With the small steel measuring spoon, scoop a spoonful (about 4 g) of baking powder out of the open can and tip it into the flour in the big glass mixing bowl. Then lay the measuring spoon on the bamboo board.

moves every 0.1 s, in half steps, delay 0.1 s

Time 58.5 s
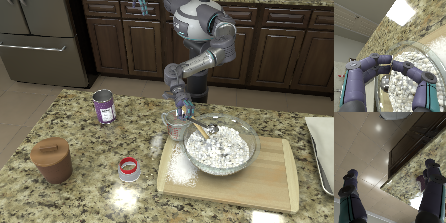C540 R466627573500600500556500417083t500450596i508549597m492549597e476588627 L511656425525538411450584521000t500506584i508497585m492497585e547633494

hold
hold
L500488500503498513500
L501476502505494529500
L512466503508490542500
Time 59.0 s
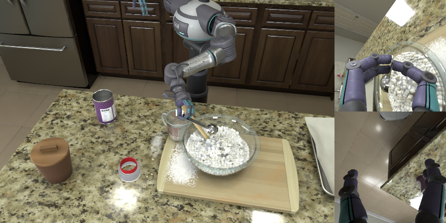C540 R466627573500600500556500417083t500450596i508549597m492549597e476588627 L511654424523541412443580522000t500506584i508497585m492497585e548632494

L528458506512486551500
L554454514517480550500e556492497
L579454520523476546500
L598460525525474536500
L608468528527472527500
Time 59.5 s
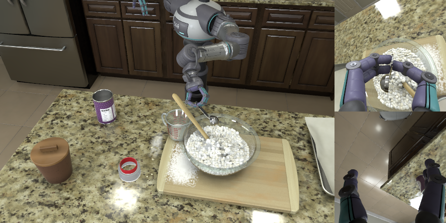C540 R466627573500600500556500417083t500450596i508549597m492549597e476588627 L525643428515562423412544518000t500506584i508497585m492497585e564629494

L613480528530470525500
L615490527531470527500
L610504524529466531500
L600516521527462535500
L589524517525462539500
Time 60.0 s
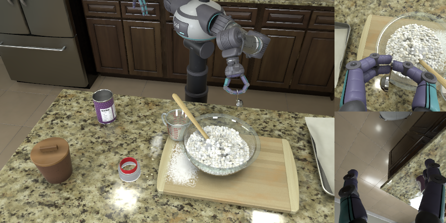C540 R466627573500600500556500417083t500450596i508549597m492549597e476588627 L556641436514585449401514497000t500506584i508497585m492497585e580632498

L582532514521462540500
L574538513516460540500
L568540513514460540500
L564544511509460541500
L560546509505458542500
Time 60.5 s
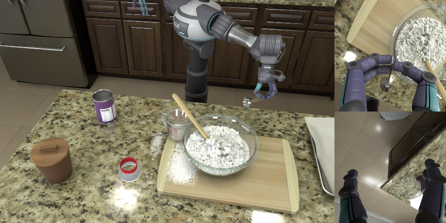C540 R466627573500600500556500417083t500450596i508549597m492549597e476588627 L577651440494594466410479461000t500506584i508497585m492497585e589640502

L557546509502458542500
L556548510499460541500
L556548510496458541500
L553548509494458541500
L550548509491458540500
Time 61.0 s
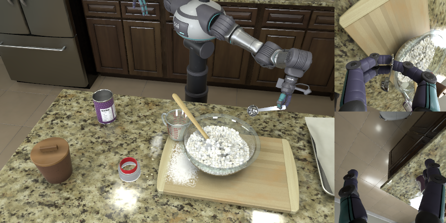C540 R466627573500600500556500417083t500450596i508549597m492549597e476588627 L593665442471586458448449431000t500506584i508497585m492497585e597653511

L547552509488458537500
L541560506486458534500
L527568502485464529500
L503572498488478520500
L484570492492490509500
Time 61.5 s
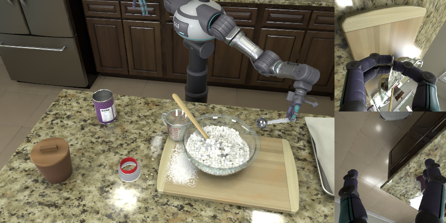C540 R466627573500600500556500417083t500450596i508549597m492549597e476588627 L603681443465569437494431428000t500506584i508497585m492497585e598669521

L477558490495496504500
L481546492
L486534495e499506506
L489524496499500498500e504500505
L493522498e502500503
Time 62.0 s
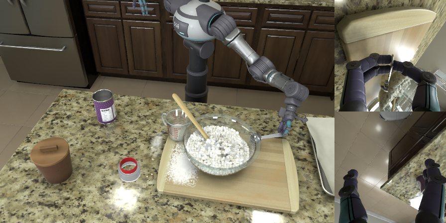C540 R466627573500600500556500417083t500450596i508549597m492549597e476588627 L598695441465566433498428430000t500506584i508497585m492497585e596674522

L493520498e500502500
L496512498
hold
hold
hold
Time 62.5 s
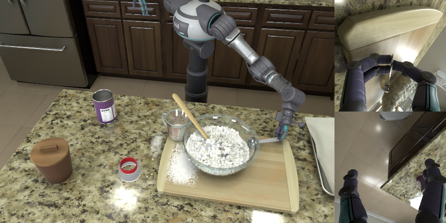C540 R466627573500600500556500417083t500450596i508549597m492549597e476588627 L597698440466566433498428430000t500506584i508497585m492497585e596674522

Lt500485484i500513489m500512490
hold
hold
Lt500489490i500510493m500509494
Lt500496497i500503498m500503498
